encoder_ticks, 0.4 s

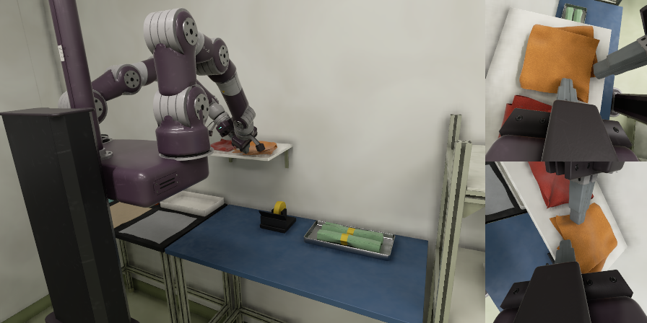R joints -7 -3 96 47 105 19 -171, 545 -58 1183, 62 39 -68, 78 -30 54, 0. L joints -7 64 2 64 50 51 -114, 605 -9 1183, 8 -61 -79, -100 -5 -6, 0. Torso joints 986. Base. Camera -502 -695 1480, 82 51 -27, 51 -86 -6
1965,2019,3145,2579,3242,2260,105,0,1971,2775,2076,2778,2615,2631,746,0,986,0,0,2048

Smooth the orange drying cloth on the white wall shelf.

1952,2029,3142,2569,3246,2251,110,0,1971,2778,2076,2776,2613,2630,747,0,985,0,0,2048
